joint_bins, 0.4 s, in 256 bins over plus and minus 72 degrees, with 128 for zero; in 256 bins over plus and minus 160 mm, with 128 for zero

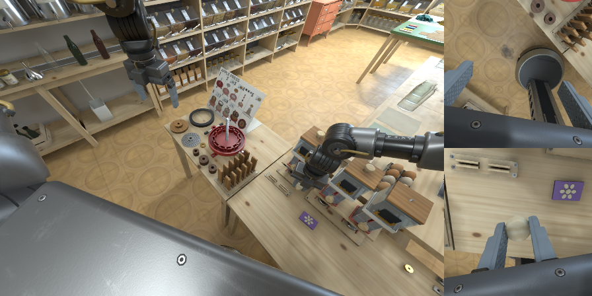R joints 87 23 -117 99 -62 -8 -3, 491 -185 201, 1 0 -100, -21 -98 -1, 28. L joints 137 45 -129 112 -75 28 150, 472 361 508, 0 0 -100, 0 -100 0, 110. Torso joints 925. Base. Camera 121 24 833, 57 20 -80, 33 -94 0

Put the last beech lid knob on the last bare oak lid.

144 146 123 148 127 133 81 47 128 128 128 128 128 128 128 255 128 128 128 128
